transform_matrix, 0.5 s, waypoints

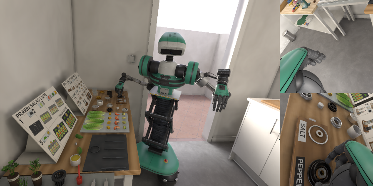R 4 -477 827, 0 0 -100, 100 5 0, 29, tips 15 16 124, 15 76 125, 7 45 63, -10 42 56, -22 42 51. L 371 386 1064, 0 0 -100, -100 0 0, 96, tips 15 12 123, 21 -106 124, 4 -106 125, -13 -107 122, -28 -104 102. Base. Camera 1334 244 1397, -88 -33 -33, -38 92 10
right matrix: -0.052 0.999 -0.001 0.004 0.999 0.052 0.002 -0.477 0.002 -0.001 -1.000 0.827; gripper: 0.029; thumb: 0.015 0.016 0.124; index: 0.015 0.076 0.125; middle: 0.007 0.045 0.063; ring: -0.010 0.042 0.056; little: -0.022 0.042 0.051
left matrix: 0.000 -1.000 0.000 0.371 -1.000 0.000 0.000 0.386 0.000 0.000 -1.000 1.064; gripper: 0.096; thumb: 0.015 0.012 0.123; index: 0.021 -0.106 0.124; middle: 0.004 -0.106 0.125; ring: -0.013 -0.107 0.122; little: -0.028 -0.104 0.102
base: 0.000 0.000 0.000

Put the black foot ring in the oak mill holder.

right matrix: -0.052 0.999 -0.002 0.005 0.999 0.052 0.002 -0.482 0.002 -0.001 -1.000 0.836; gripper: 0.036; thumb: 0.015 0.011 0.124; index: 0.015 0.082 0.125; middle: 0.007 0.044 0.067; ring: -0.010 0.042 0.059; little: -0.022 0.041 0.054
